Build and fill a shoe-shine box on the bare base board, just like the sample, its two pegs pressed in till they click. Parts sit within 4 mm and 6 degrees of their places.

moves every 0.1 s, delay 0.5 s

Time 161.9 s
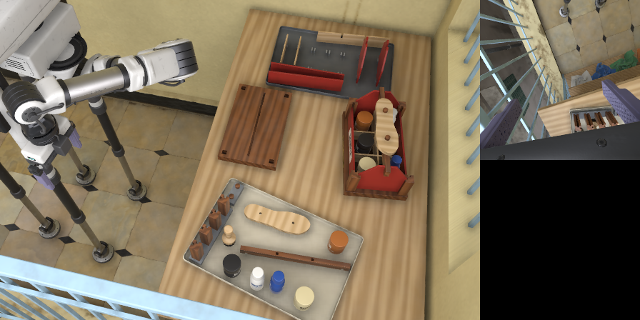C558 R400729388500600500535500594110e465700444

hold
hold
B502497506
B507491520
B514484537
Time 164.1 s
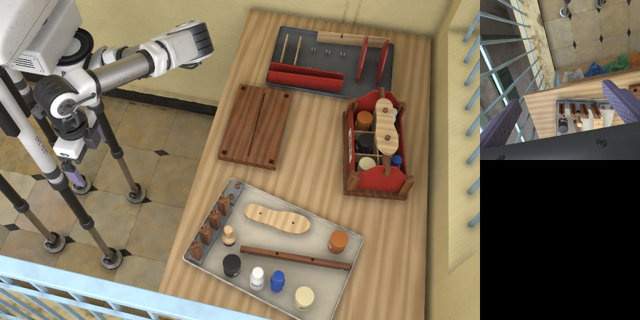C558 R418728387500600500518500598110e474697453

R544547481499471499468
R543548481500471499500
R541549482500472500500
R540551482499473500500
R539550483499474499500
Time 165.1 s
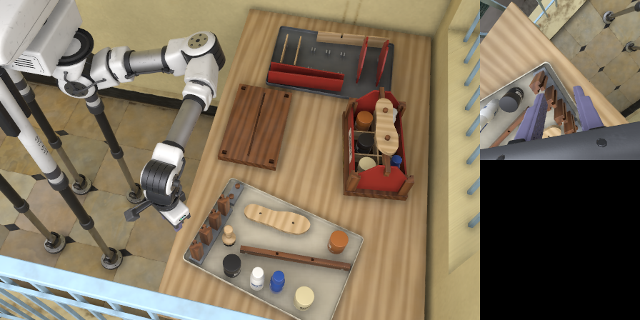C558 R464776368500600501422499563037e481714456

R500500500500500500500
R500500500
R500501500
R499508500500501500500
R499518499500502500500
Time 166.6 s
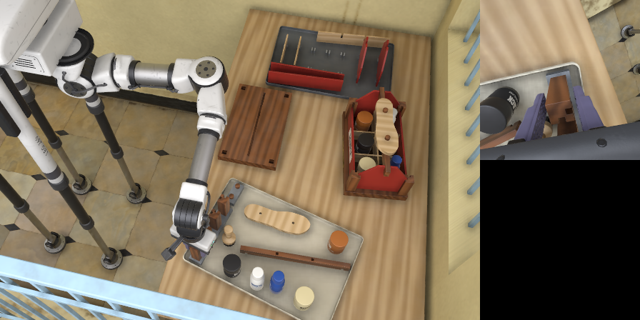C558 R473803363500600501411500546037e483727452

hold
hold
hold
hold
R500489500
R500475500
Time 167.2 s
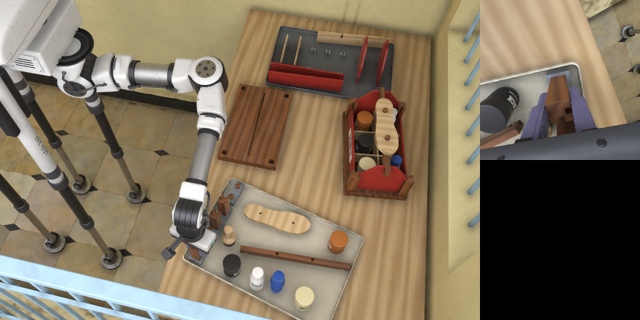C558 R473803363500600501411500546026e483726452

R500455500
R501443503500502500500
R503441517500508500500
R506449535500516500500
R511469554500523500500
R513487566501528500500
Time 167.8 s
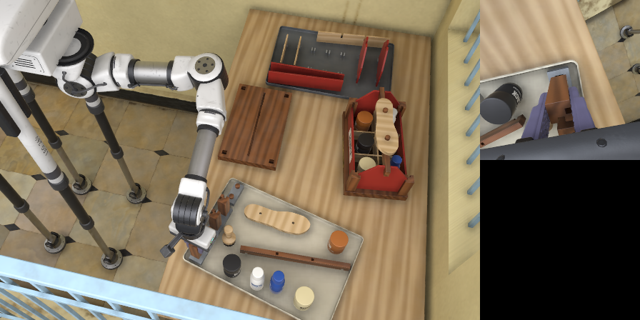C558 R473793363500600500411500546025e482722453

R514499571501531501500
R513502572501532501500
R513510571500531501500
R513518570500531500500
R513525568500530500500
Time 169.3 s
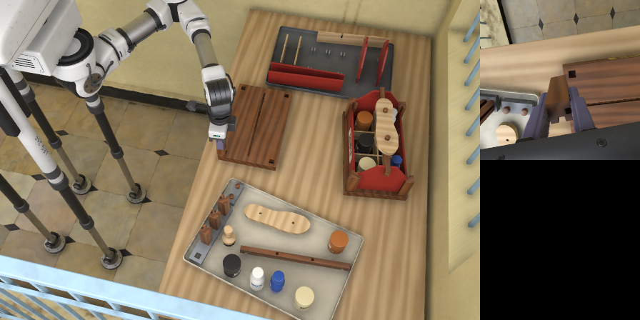C558 R489793446500600500517500599025e457730529

R501502500499500500500
R503504500
R503506500
R501506500500500499500
R500506500
R500505500
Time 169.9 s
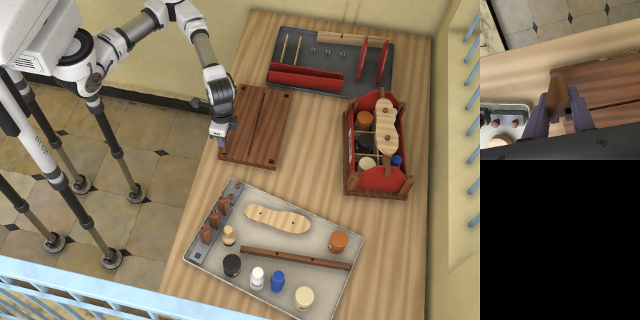C558 R490796449500600501522499597025e453733532

R500506500
R500506500
R500505500
R500503500
hold
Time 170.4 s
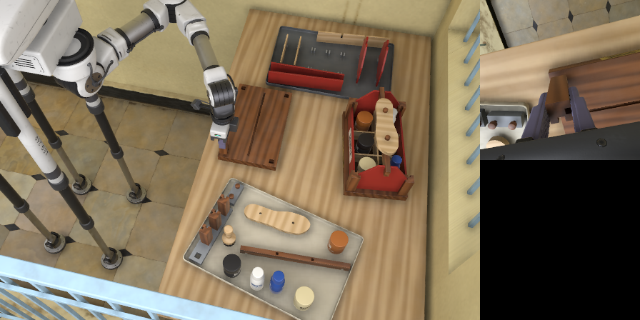C558 R491799450501600500522500597025e453734532

hold
R500501500500500500510
hold
hold
hold
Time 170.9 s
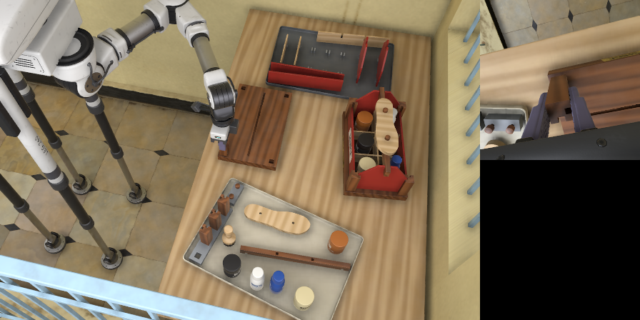C558 R491801450501600500522500597025e453735532

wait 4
R500491500
R500481500e500493499
R500473500e500490499
R499472496
R497473478500502500500
R494477458500504500500
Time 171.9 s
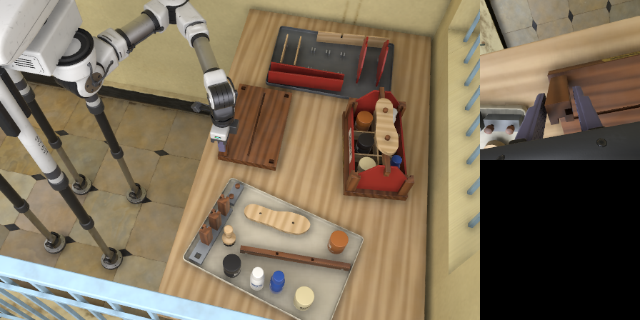C558 R491801450501600500522500597035e453735532

R492481442500506501500
R491486437500506501500
R490491434500506500500
R490495433500506500500
R490499433500507500500
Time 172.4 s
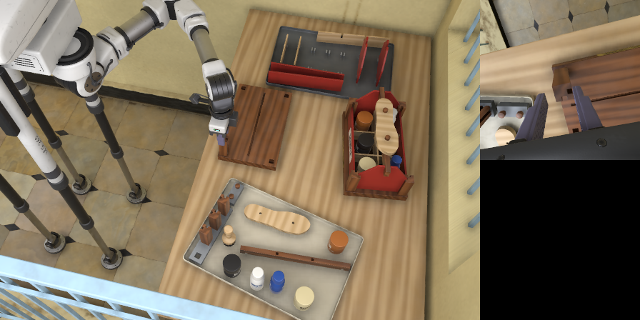C558 R490788444501600500524500597035e458729527

R491503433500507500500
R491508434499506500500
R491511435499506500500
R492512443499505499500
R493511454499504499500
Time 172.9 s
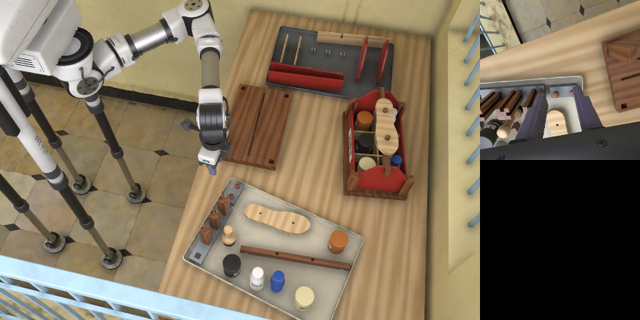C558 R485783415500600501533499594035e474725504

R496507473
R499503490500501500500
hold
hold
hold
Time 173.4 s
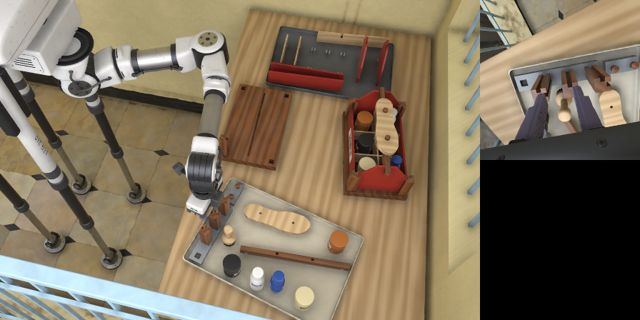C558 R480787379501600501544499590035e484727468

hold
R500516500499501500500
R500531500
R500537500500501500500
R500531500500501500500
R500518500e501514500
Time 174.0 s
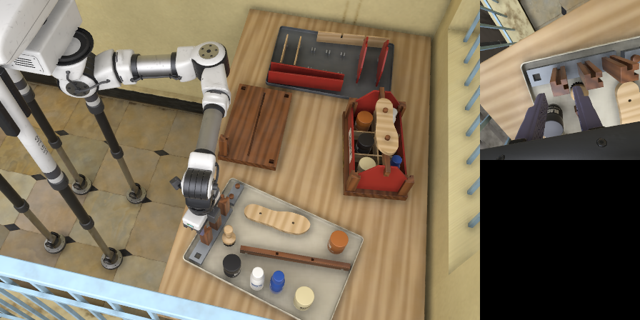C558 R479788375501600501545499589035e484727465

R500507500e500509500
Re500503500
hold
R500499500500500500465
hold
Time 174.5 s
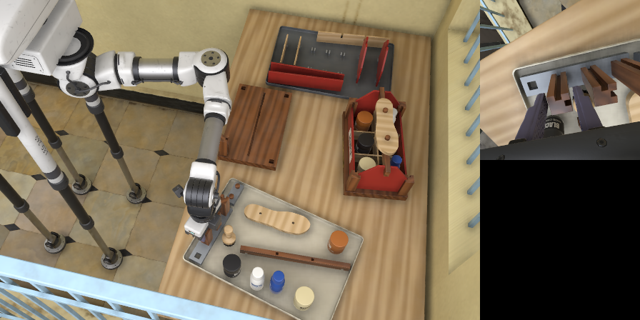C558 R479802375500600500547500588035e484735465

hold
hold
hold
hold
hold
hold
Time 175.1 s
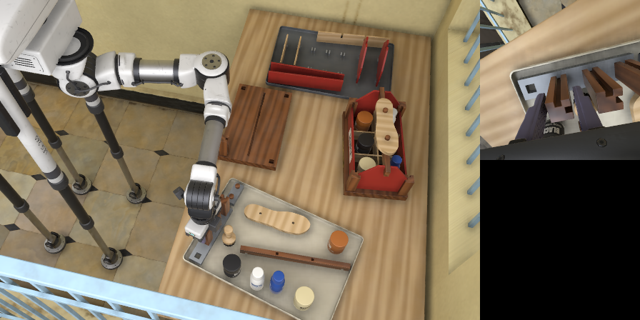C558 R479803375500600500547500588026e484736465

R500488500
R500475500
R501458500
R502449503
R511447515500498500500
R521455529500497500500
R531473542500495500500
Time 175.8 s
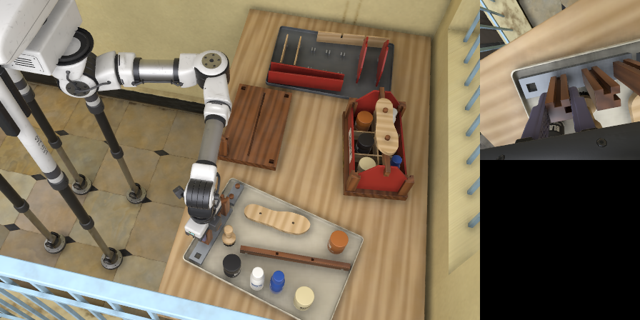C558 R479798375501600500547500588026e484733466

R536489549501494500500
R539499553501494500500
R540503554500494500500
R539511553500494500500
R537520551501494500500
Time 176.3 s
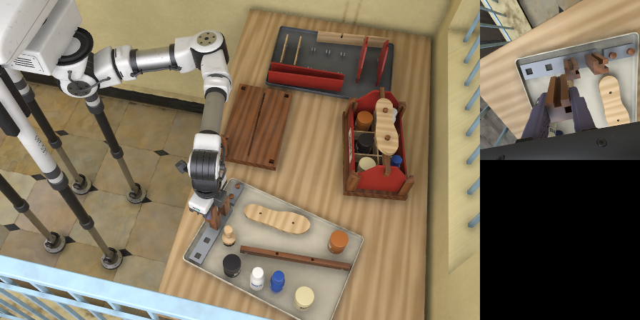C558 R487775385501600499543500590026e482722476

R536525549501495500500
R537526549500495500500
R536526550500494500500
R535526548500494499500
R531525542500495499500
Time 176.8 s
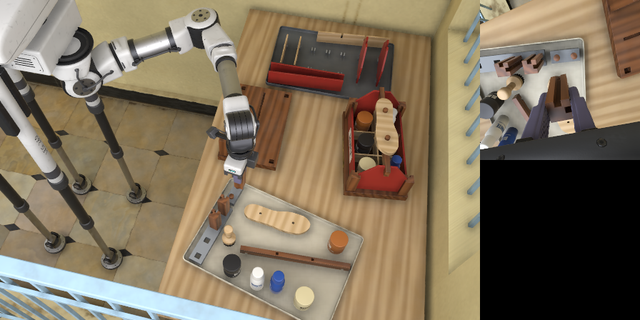C558 R507779412500600500533500594026e477725498

R525523533500497500500
R514514519501498500500
R505505507
hold
hold
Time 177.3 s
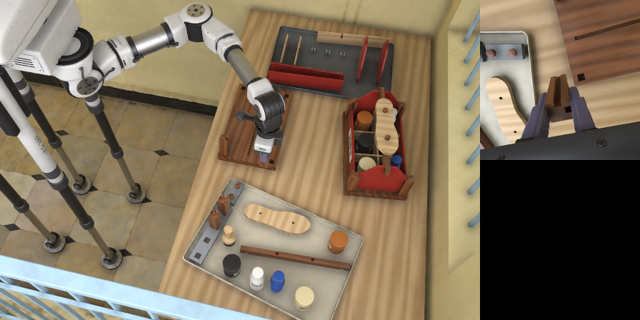C558 R525792436500600500524500597026e472732510

hold
R499502499
R499504499
R500506500499500500500
R500506500
R500506500
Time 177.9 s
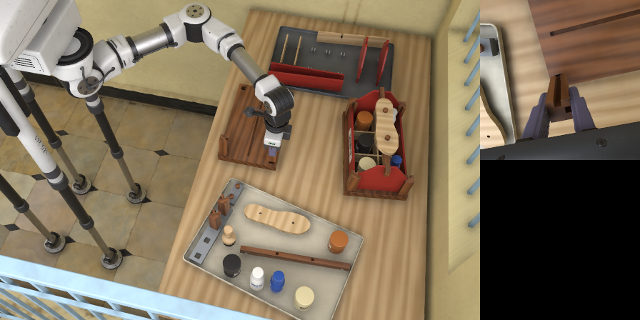C558 R528796441500600501523499597026e471734511

R500505500
R500506500
R500506500
R500504500
hold
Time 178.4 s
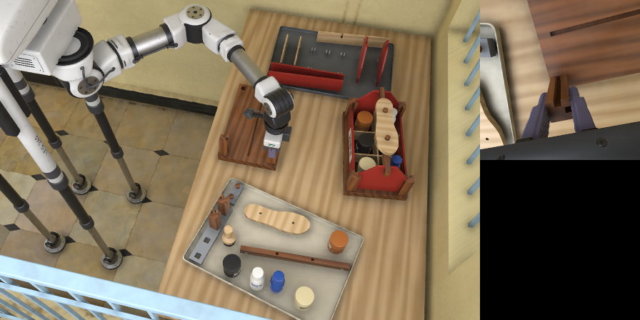C558 R528799441500600500523500597026e471735511

hold
R500501500500500500510
hold
hold
hold
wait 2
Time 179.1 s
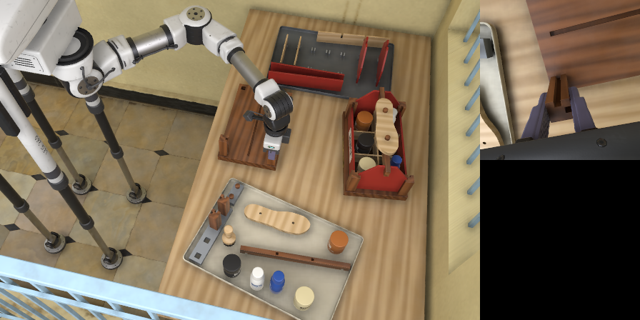C558 R528801441500600500523500597026e471736511

R500491500
R500481500
R500473500e499490501
R498472497
R488474485500502500500
R476476469500504500500
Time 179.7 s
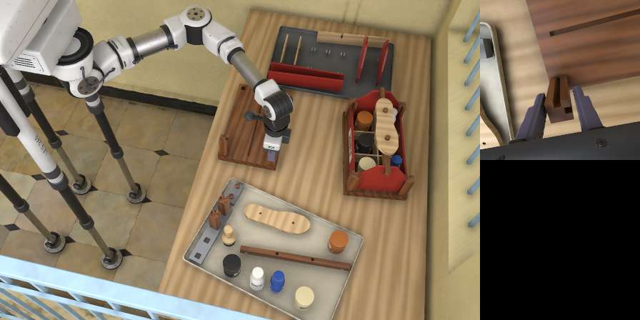C558 R528800441500600500523500597036e471736511

R467482458501506500500
R463487453501506500500
R462492451500506500500
R461495450499506501500
R461500450500506501500
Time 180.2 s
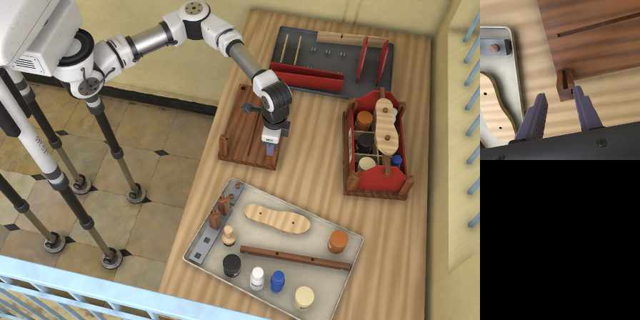C558 R525788437501600500524500597036e471731511

R462504451500506500500
R462508451500506500500
R463510453499506500500
R467511459500506501500
R474510467500505500500
